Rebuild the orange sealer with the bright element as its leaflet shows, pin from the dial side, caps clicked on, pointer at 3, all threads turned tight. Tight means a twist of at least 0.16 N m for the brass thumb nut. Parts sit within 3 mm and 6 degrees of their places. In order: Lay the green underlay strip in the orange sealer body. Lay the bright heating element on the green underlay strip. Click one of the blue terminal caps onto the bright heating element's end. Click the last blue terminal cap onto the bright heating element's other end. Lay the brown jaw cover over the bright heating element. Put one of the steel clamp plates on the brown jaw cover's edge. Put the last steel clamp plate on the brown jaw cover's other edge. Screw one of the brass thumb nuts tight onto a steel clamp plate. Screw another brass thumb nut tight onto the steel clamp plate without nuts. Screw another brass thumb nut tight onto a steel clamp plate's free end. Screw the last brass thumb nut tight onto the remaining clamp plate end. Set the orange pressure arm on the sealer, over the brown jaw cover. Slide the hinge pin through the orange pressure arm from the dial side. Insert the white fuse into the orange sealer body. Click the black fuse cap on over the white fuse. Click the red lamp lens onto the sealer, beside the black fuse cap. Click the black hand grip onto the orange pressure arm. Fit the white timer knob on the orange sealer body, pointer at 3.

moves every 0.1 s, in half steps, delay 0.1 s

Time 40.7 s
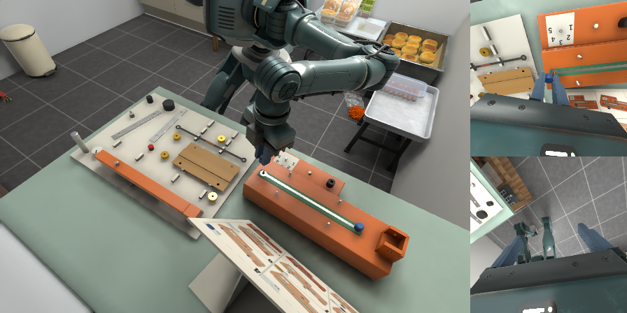C552 R408575479501600500437500578110e406532553 L519614339499600500552501415015e582576378

L505514482498518499500
L503510492500508500500
hold
hold
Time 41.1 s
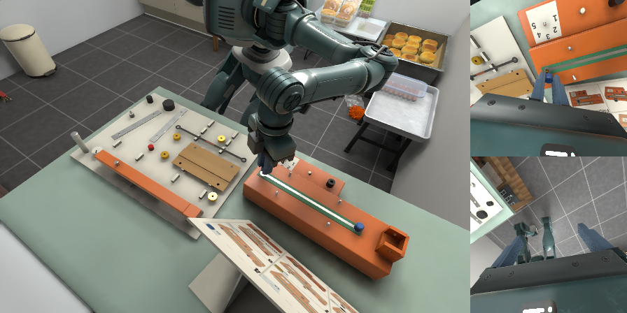C552 R408575480501600500437500578110e406532553 L520616335499600500541500409015e581576377

hold
L500504504
L502510508499498502500
L503516507
L501520503
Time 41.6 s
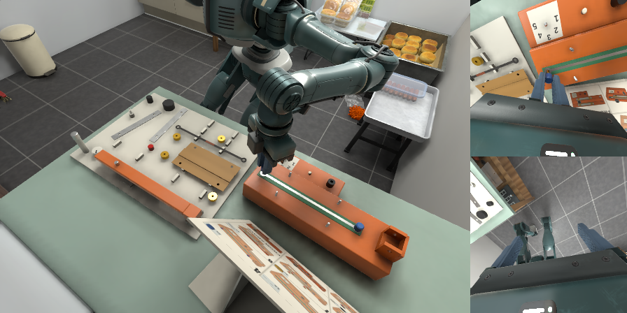C552 R408575480501600500437500578110e406532553 L520617336499600500542500409015e581576378

L500520500
L500520500
L500520500
L500520500
